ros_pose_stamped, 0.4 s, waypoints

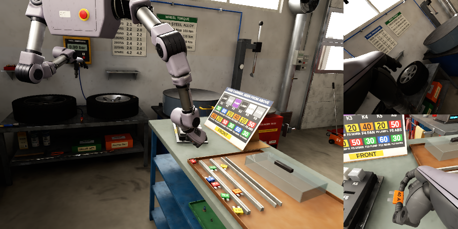R 47 -550 46, 55 19 -82, 9 -98 -16, 14, tips 15 26 108, 23 65 109, 5 45 64, -12 43 57, -28 40 52. L 408 288 310, 47 8 -88, -88 10 -46, 96, tips 15 12 123, 26 -105 124, 5 -106 125, -16 -106 122, -40 -102 103. Base. Camera -1001 -590 508, 94 15 -29, 18 -98 5
right_pose: {position: {x: 0.0469, y: -0.5501, z: 0.0460}, orientation: {x: -0.953, y: -0.019, z: -0.289, w: 0.092}}
right_gripper: {position: 0.0139}
right_thumb: {thumb_x: 0.0155, thumb_y: 0.0259, thumb_z: 0.1080}
right_index: {index_x: 0.0225, index_y: 0.0649, index_z: 0.1091}
right_middle: {middle_x: 0.0050, middle_y: 0.0448, middle_z: 0.0640}
right_ring: {ring_x: -0.0117, ring_y: 0.0427, ring_z: 0.0568}
right_little: {little_x: -0.0278, little_y: 0.0403, little_z: 0.0517}
left_pose: {position: {x: 0.4079, y: 0.2882, z: 0.3099}, orientation: {x: -0.657, y: 0.712, z: -0.135, w: 0.207}}
left_gripper: {position: 0.0960}
left_thumb: {thumb_x: 0.0150, thumb_y: 0.0120, thumb_z: 0.1231}
left_index: {index_x: 0.0259, index_y: -0.1054, index_z: 0.1244}
left_middle: {middle_x: 0.0050, middle_y: -0.1062, middle_z: 0.1253}
left_ring: {ring_x: -0.0161, ring_y: -0.1063, ring_z: 0.1217}
left_little: {little_x: -0.0397, little_y: -0.1020, little_z: 0.1032}
base: {forward: 0.0000, left: 0.0000, turn_left: 0.000}

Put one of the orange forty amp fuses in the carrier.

right_pose: {position: {x: 0.0613, y: -0.5448, z: 0.0613}, orientation: {x: -0.912, y: 0.094, z: -0.374, w: 0.140}}
right_gripper: {position: 0.0000}
right_thumb: {thumb_x: 0.0168, thumb_y: 0.0357, thumb_z: 0.1050}
right_index: {index_x: 0.0215, index_y: 0.0558, index_z: 0.1050}
right_middle: {middle_x: 0.0050, middle_y: 0.0453, middle_z: 0.0632}
right_ring: {ring_x: -0.0116, ring_y: 0.0423, ring_z: 0.0569}
right_little: {little_x: -0.0276, little_y: 0.0405, little_z: 0.0511}
left_pose: {position: {x: 0.4082, y: 0.2880, z: 0.3100}, orientation: {x: -0.657, y: 0.712, z: -0.135, w: 0.207}}
base: {forward: -0.0003, left: -0.0003, turn_left: 0.000}
